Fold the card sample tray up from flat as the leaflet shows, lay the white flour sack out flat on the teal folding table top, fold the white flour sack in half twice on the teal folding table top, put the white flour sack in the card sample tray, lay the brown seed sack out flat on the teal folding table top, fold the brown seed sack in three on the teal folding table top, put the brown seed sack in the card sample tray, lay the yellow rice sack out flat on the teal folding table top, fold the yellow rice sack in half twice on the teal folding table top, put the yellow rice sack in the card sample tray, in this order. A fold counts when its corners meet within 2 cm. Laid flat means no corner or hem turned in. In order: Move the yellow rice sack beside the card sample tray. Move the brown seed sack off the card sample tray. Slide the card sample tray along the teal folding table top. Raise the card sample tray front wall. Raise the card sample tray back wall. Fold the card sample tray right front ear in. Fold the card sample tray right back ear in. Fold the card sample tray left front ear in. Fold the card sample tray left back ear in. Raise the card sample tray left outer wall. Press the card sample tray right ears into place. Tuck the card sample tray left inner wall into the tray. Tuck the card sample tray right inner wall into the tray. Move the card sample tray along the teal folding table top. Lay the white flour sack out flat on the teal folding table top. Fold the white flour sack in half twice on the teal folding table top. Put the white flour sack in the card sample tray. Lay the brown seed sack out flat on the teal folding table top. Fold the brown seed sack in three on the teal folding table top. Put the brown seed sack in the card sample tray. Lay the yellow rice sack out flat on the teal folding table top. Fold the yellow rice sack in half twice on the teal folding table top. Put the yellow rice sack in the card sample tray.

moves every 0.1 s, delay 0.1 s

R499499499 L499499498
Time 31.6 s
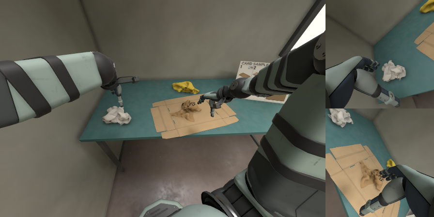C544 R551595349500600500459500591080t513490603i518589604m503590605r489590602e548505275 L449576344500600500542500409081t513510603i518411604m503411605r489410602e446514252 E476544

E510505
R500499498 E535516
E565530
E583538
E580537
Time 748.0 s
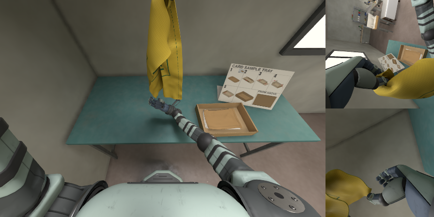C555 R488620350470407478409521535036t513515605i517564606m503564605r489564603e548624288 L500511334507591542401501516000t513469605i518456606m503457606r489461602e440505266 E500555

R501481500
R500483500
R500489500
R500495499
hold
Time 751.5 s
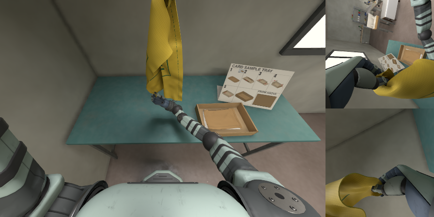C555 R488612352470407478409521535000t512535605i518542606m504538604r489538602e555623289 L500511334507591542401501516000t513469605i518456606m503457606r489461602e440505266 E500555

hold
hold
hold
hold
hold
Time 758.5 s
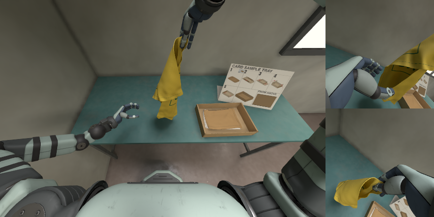C555 R513542343480597490496509599000t513539604i519544606m503538604r489538602e564508271 L463619328598511515515500401050t512492605i517430605m503430605r489429602e377577262 E500555

hold
R501500499500499500500
hold
hold
hold
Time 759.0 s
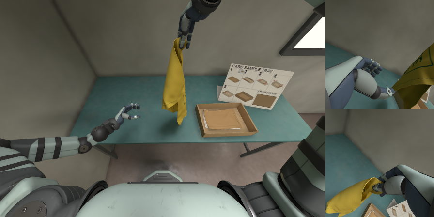C555 R512542344484598490490509599000t513539604i519544606m503538604r489538602e562508271 L465619328598509518519500402050t512492605i517430605m503430605r489429602e378579264 E500555

L501499499
R502499497 L502499499
R503499497
hold
hold
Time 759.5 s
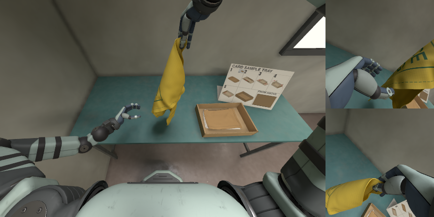C555 R513542343484598490490509599000t513539604i519544606m503538604r489538602e563508271 L465619328598509518519500402050t512492605i517430605m503430605r489429602e378579264 E500555

hold
hold
hold
hold
hold
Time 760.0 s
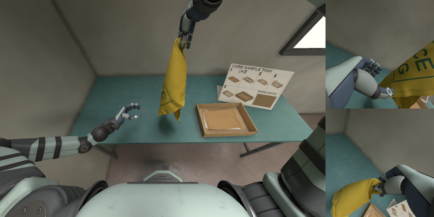C555 R513542343484598490490509599000t513539604i519544606m503538604r489538602e563508271 L465619328598509518518500402050t512492605i517430605m503430605r489429602e378579264 E500555

hold
hold
hold
hold
hold
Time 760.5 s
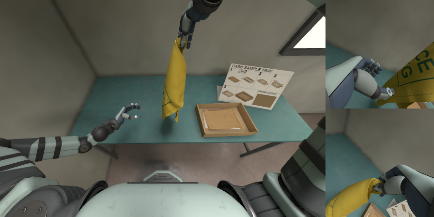C555 R513542343484598490490509599000t513539604i519544606m503538604r489538602e563508271 L465619328598509518518500402050t512492605i517430605m503430605r489429602e378579264 E500555

hold
hold
hold
hold
hold
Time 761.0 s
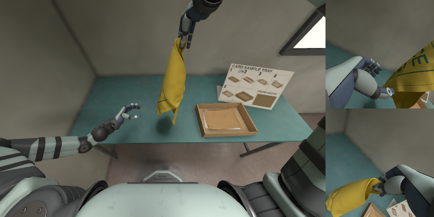C555 R513542343484598490490509599000t513539604i519544606m503538604r489538602e563508271 L465619328598509518518500402050t512492605i517430605m503430605r489429602e378579264 E500555

hold
hold
hold
hold
hold
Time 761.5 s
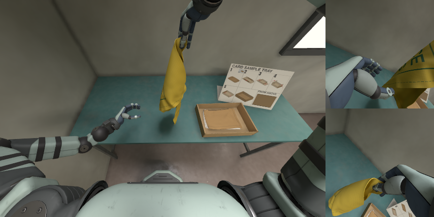C555 R513542343484598490490509599000t513539604i519544606m503538604r489538602e563508271 L465619328598509518518500402050t512492605i517430605m503430605r489429602e378579264 E500555

hold
hold
hold
hold
hold
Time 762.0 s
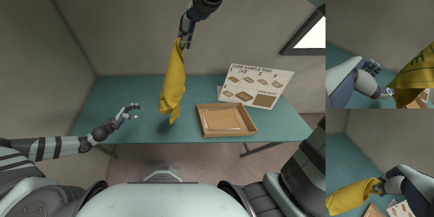C555 R513542343484598490490509599000t513539604i519544606m503538604r489538602e563508271 L465619328598509518518500402050t512492605i517430605m503430605r489429602e378579264 E500555

hold
hold
hold
hold
hold
